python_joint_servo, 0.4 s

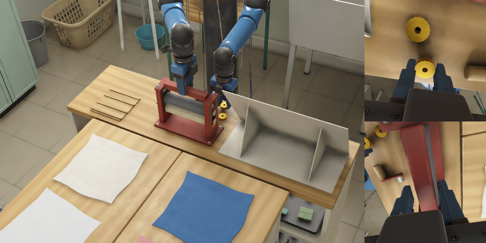R joints -17 33 74 -1 -107 -51, 602 -59 199, 0 -1 -100, 93 -37 1, 41. L joints -20 13 75 0 -88 -2, 486 68 29, 0 0 -100, -37 -93 0, 31. Torso joints 844. Base. Camera 1963 204 1342, -71 -15 -69, -14 99 -7
right.servo_j([-0.296, 0.582, 1.286, -0.010, -1.869, -0.898])
right.gripper.move(0.041)
left.servo_j([-0.349, 0.221, 1.309, 0.000, -1.528, -0.035])
left.gripper.move(0.031)
torso.move(0.844)
base.move(0.000, 0.000, 0.000)

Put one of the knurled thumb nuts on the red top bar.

right.servo_j([-0.255, 0.485, 1.564, 0.008, -1.947, -0.931])
left.servo_j([-0.413, 0.283, 1.460, -0.001, -1.749, 0.030])
left.gripper.move(0.023)
